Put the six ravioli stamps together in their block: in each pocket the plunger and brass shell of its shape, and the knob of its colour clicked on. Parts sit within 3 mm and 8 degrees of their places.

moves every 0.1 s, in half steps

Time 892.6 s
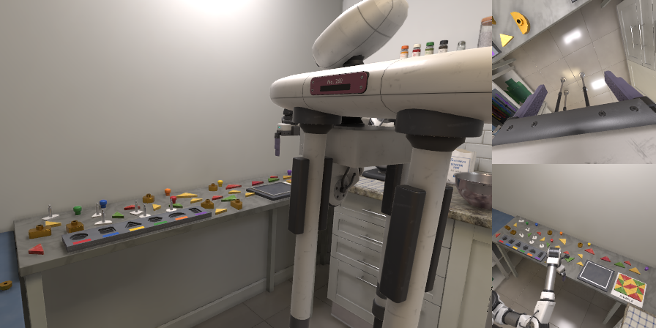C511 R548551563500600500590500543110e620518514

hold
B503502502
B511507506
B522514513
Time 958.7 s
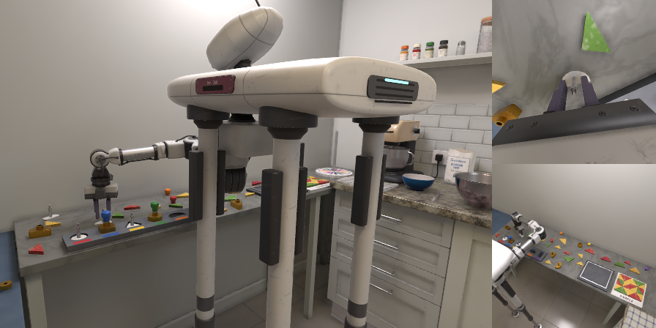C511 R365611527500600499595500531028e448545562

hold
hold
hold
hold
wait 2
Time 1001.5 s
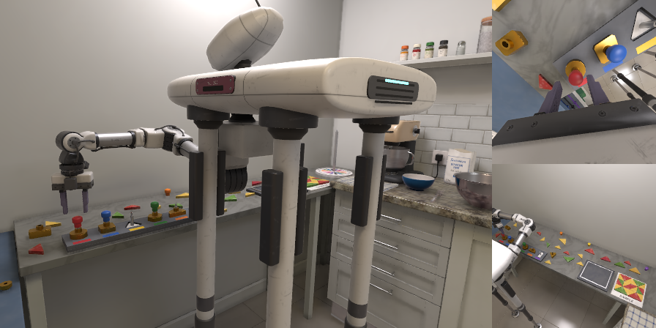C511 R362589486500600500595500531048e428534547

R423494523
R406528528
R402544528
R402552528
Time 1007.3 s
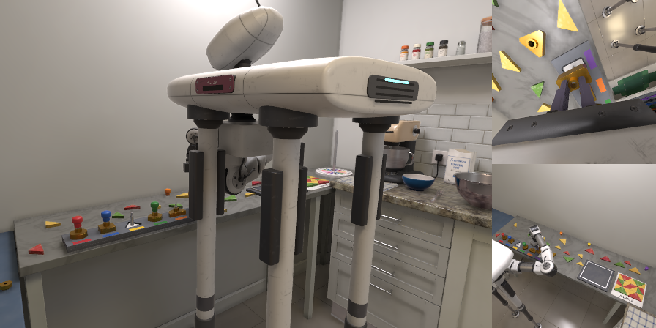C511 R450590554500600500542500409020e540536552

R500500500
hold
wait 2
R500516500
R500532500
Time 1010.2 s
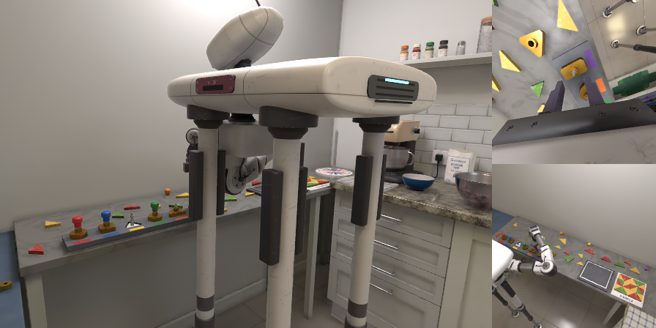C511 R450590553500600500542500409038e540536552

R500494500
hold
R500500500
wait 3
B500498500
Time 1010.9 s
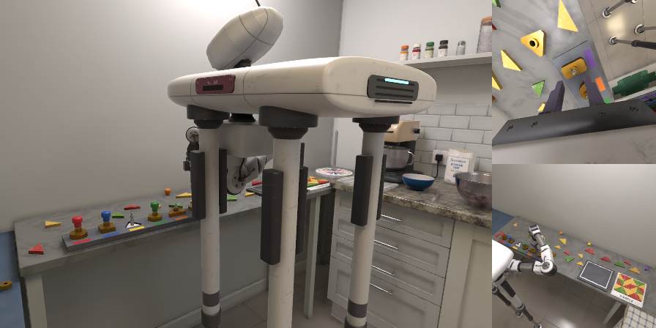C511 R450589553500600500542500409038e540535552

B501494500
B503490500
B504486500
B505482500
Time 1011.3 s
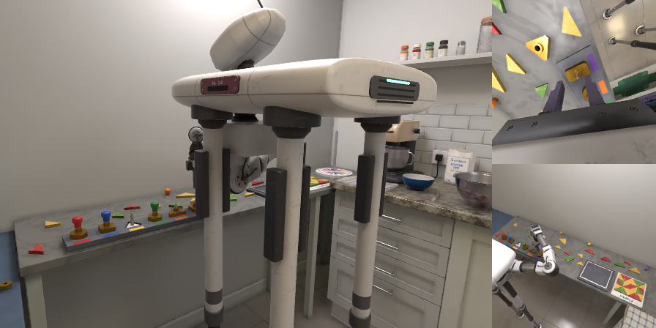C511 R452589557500600500542500409038e542535555

B506478500
B508474500
B509471500
B509468500
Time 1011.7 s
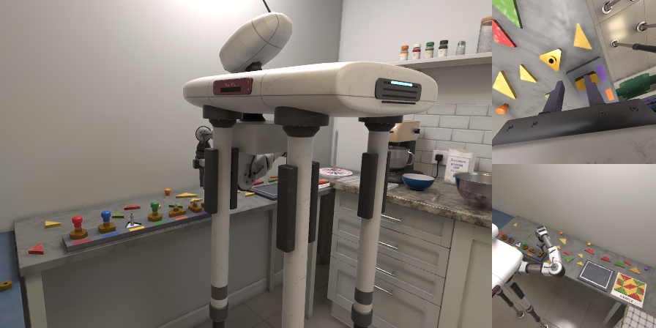C511 R458589566500600500542500409038e548535563

B510465500
B511462500
B512459500
B512457499
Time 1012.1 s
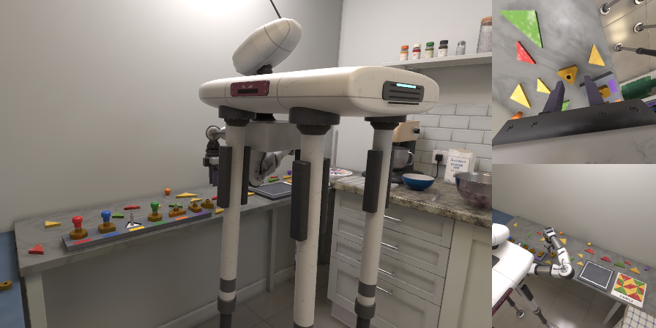C511 R468589579500600500542500409038e557535576

B513455499
B513454500
B514453500
B514452500
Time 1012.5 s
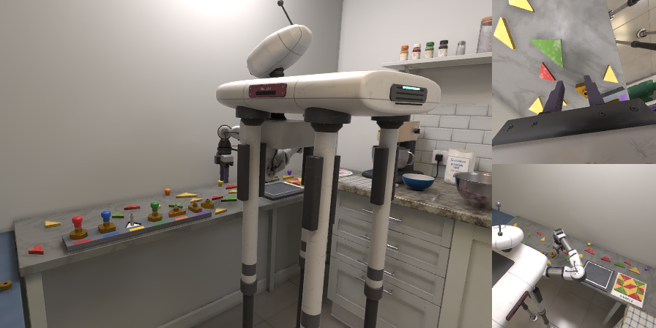C511 R477589593500600500542500409038e568535592

B514451500
B514451500
B514452500
B514453500
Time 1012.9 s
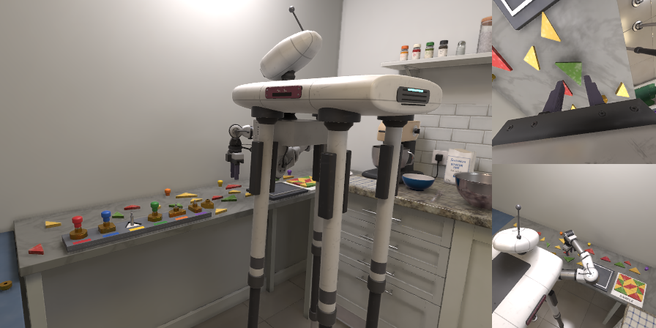C511 R491589612500600500542500409038e579535608

B514454500
B513455500
B512457500
B512459500
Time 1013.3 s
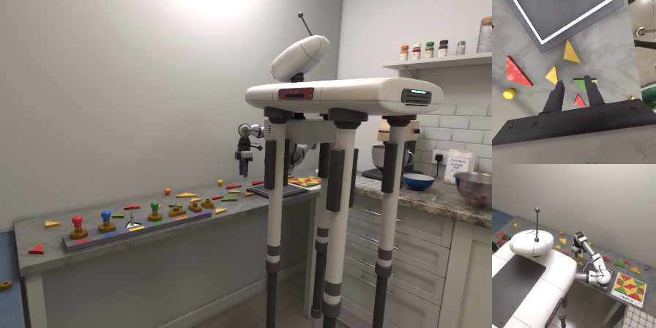C511 R501589627500600500542500409038e590535624

B511461499
B511464499
B509467500
B509471500
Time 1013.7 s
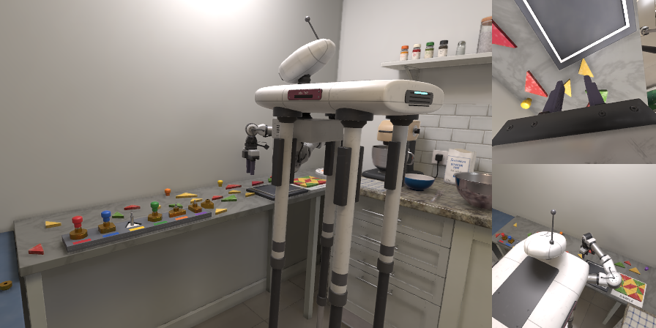C511 R510589639500600500542500409038e599535636

B507474500
B507477500
B505481500
B504485500
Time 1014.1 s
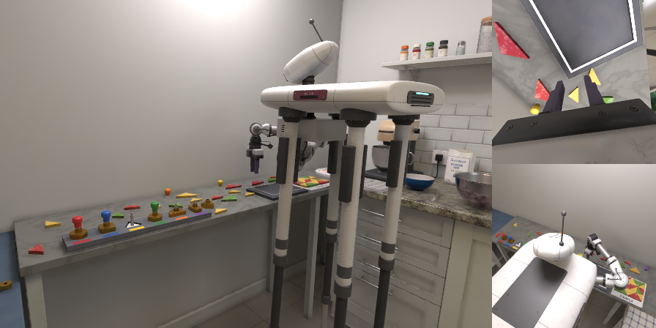C511 R515589647500600500542500409038e605535644

B503490500
B502494500
hold
hold
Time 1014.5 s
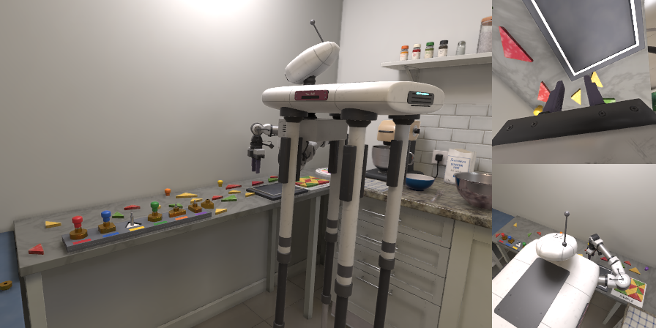C511 R516589648500600500542500409038e607535647

hold
hold
hold
R509502516500500500509
R521504537
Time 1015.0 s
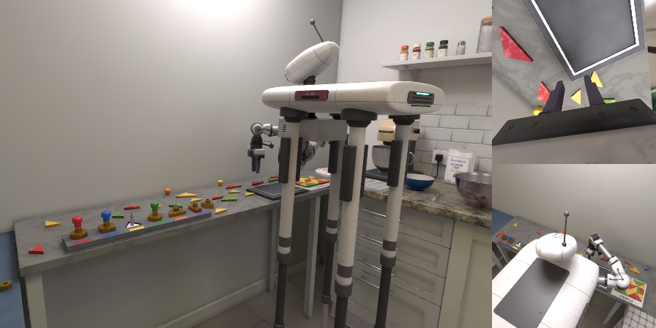C511 R516589648500600500542500409038e607536646

R538506563501496498500
R548508584501490498500
R555508594503482497500
R557510599504478495500
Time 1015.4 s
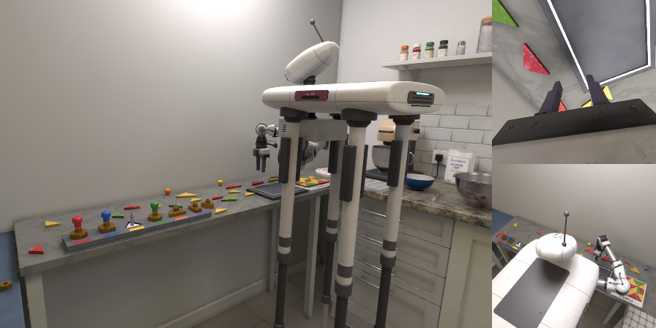C511 R526590664501600500547500412047e612539643

R558510598504474493500
R555510599504474493500
R555510599506474494500
R557510599506474494500
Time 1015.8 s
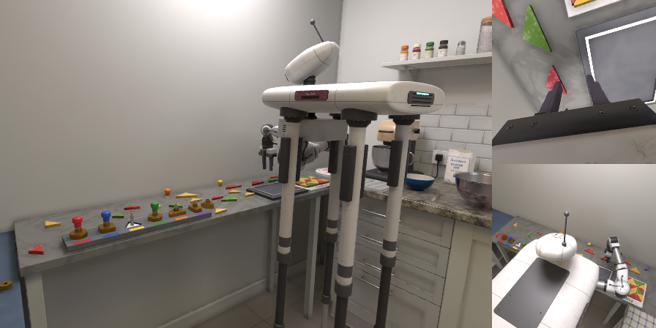C511 R536592681505600503560499420047e615542642

R558510598506474494500
R556508597506474494500
R555508599508474494500
R555510599508474494500
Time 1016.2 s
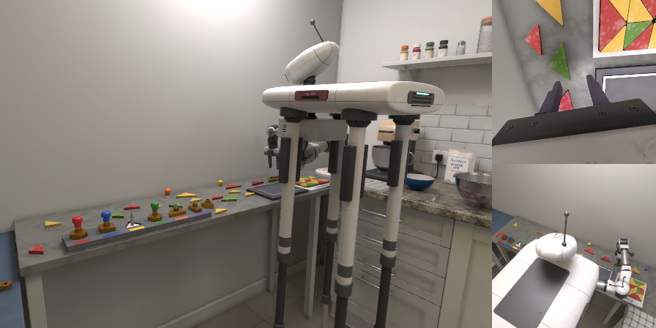C511 R549594703508599508575500434047e614543642

R555510599508474496500
R555510599508474496500
R555510599508474496500
R555510599508474496500
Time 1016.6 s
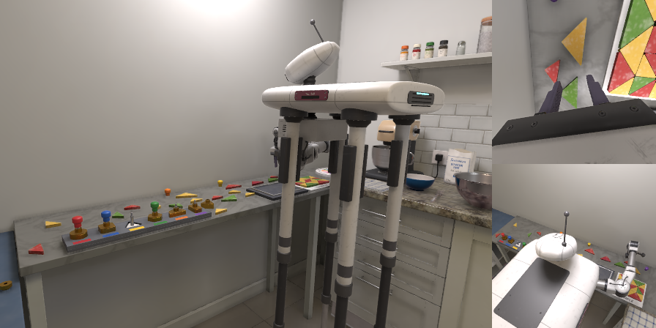C511 R560596723508599514586500449047e612545644

R554508598508474496500
R555510599509476497500
R554510598509474497500
R554512598509474497500
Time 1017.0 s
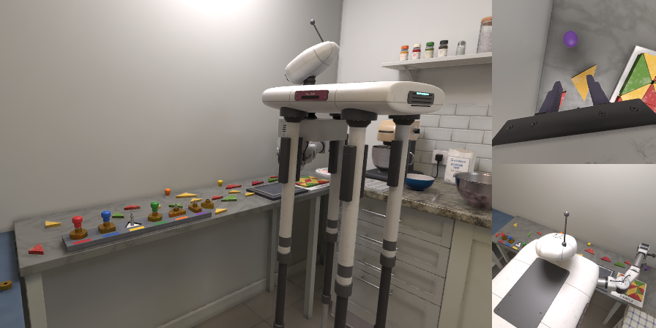C511 R572598742508598520593500464047e606547649

R548512590507478498500
R542514577507482498500
R530512556506486500500
R517512537504492499500
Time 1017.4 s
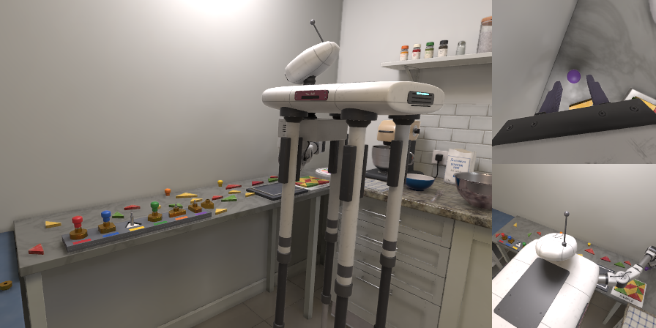C511 R580601756506597524597500476047e598550655

R506508519
hold
hold
hold
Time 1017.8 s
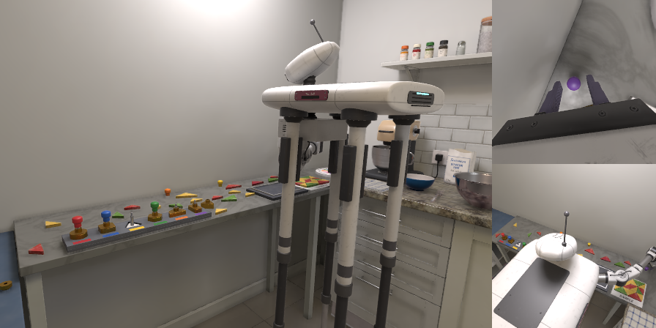C511 R582602759506597525598500478047e595550656

hold
R493506496
R489516490
R491530490500498500500
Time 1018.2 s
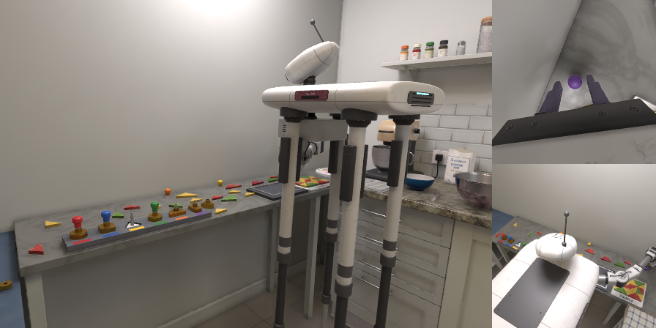C511 R580604758506597525598500478047e597551656

R496536494
R499536497
R500530500500500500460
R500520500500500500460
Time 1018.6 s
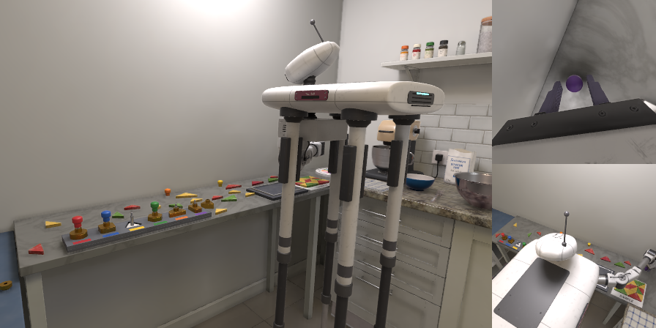C511 R580611758506597525598500479047e598554655

R500510500500500500460
R500504500
hold
R500500500500500500466
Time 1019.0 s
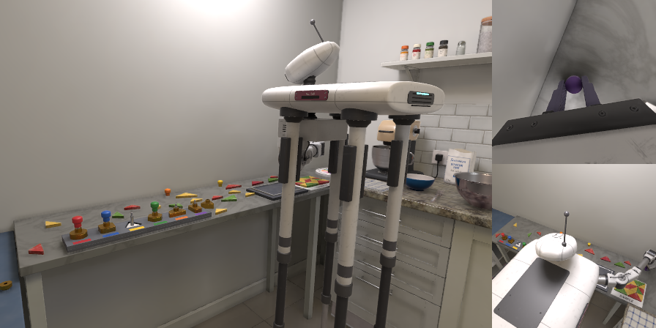C511 R580611758506597525598500479030e598555655

hold
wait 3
R497480497
R492458491
R479440470
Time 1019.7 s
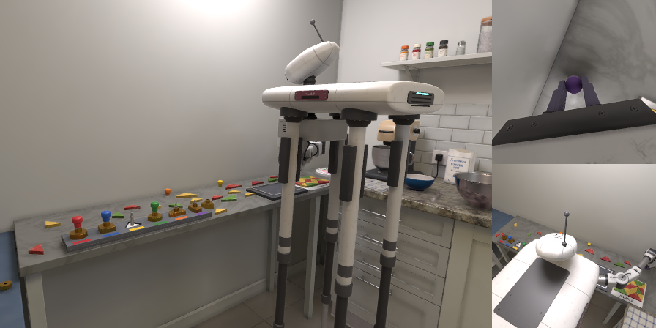C511 R579606757506597525598500479029e598553655

R460442444e544476470
R444456420
R434474408
R430488401
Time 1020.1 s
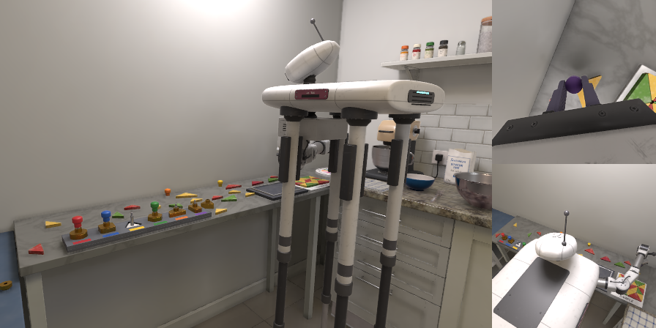C511 R570599743506596526598500479029e608548648

R428494400
R430496401
R431496399
R431496399
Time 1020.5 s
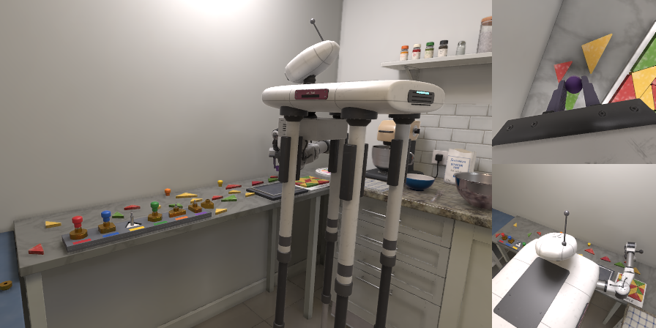C511 R554598721506596526598500479029e614546643

R431496399
R431496399
R431496399
R429494398e492494506
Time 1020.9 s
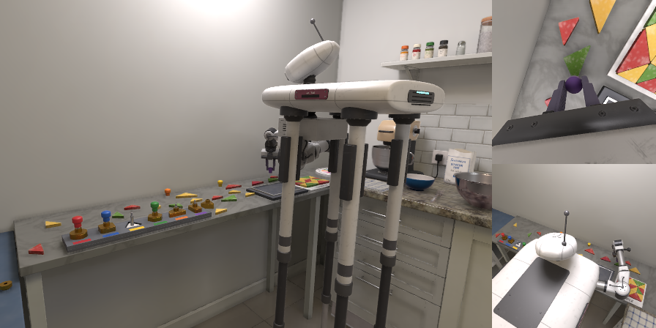C511 R540597701506596526598500479029e615543641

R429494398
R431496397
R433496397
R433496397
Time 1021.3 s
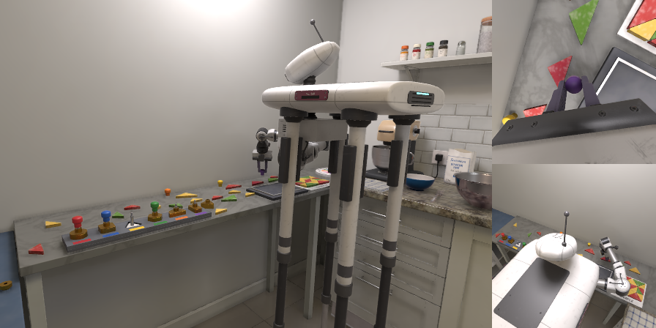C511 R527596681506596526598500479029e612541644

R433496399
R433496397
R433496397e438488540
R435494398
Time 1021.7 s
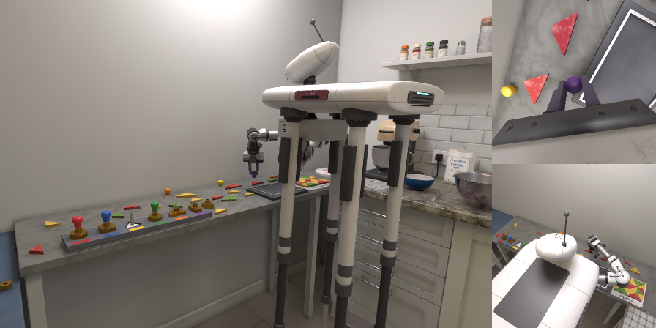C511 R513595660506596526598500479029e602538651

R435496398
R435496398
R435496398
R436496396
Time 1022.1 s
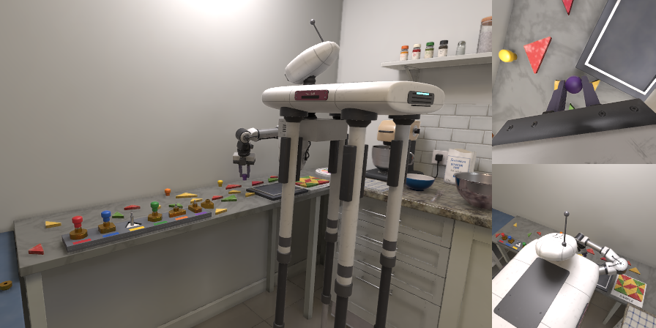C511 R500594640506596526598500479029e583533659

R438496397
R438496397
R438494397
R438496397
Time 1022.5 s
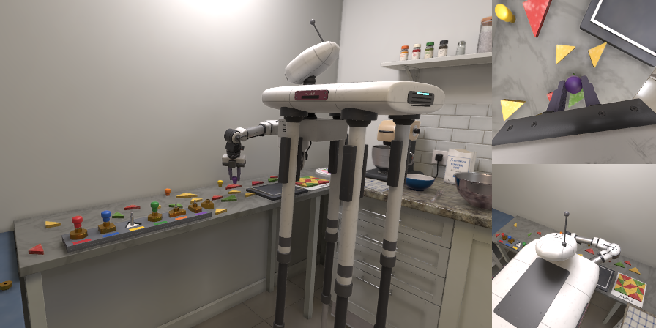C511 R488593619506596526598500479029e556527662

R438496397e356484483
R438496395
R438494397
R438494395
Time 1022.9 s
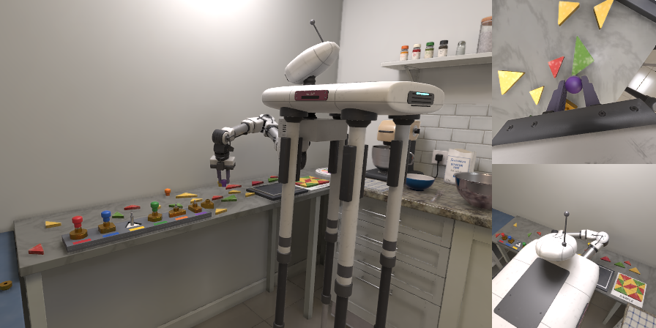C511 R475592599506596526598500479029e528523657

R438496395
R440496396
R440496396
R440494396498500499500
